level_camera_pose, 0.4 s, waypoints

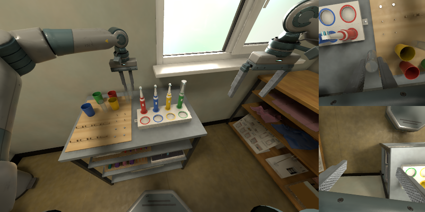R 380 285 366, 0 100 0, -100 0 -1, 128. L -180 368 531, -1 100 0, -98 -1 -19, 31. Base. Camera 1324, 0 70 71, 100 0 0
R595571341500600500400500499128 L455592383499600500402499481031 B500500500

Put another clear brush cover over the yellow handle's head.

R595571342 L485561379499600500402499481025
